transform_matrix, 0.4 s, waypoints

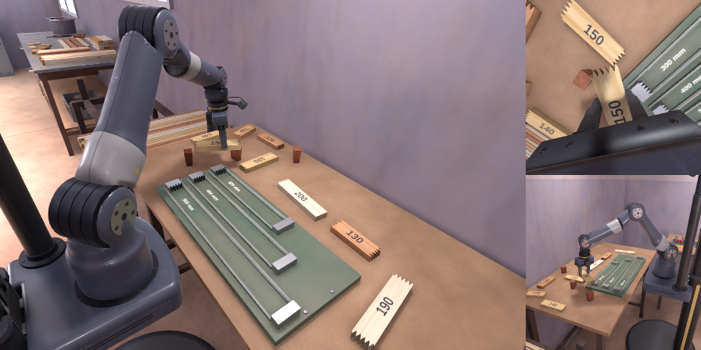R 517 324 108, 9 -4 -100, -49 -87 0, 44. Base. Camera 41 -514 590, 52 66 -54, 80 -60 2
matrix: 0.867 -0.490 0.089 0.517 -0.488 -0.872 -0.045 0.324 0.099 -0.004 -0.995 0.108; gripper: 0.044
base: 0.000 0.000 0.000

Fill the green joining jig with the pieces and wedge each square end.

matrix: 0.625 -0.779 0.059 0.439 -0.775 -0.627 -0.072 0.262 0.093 -0.001 -0.996 0.108; gripper: 0.034
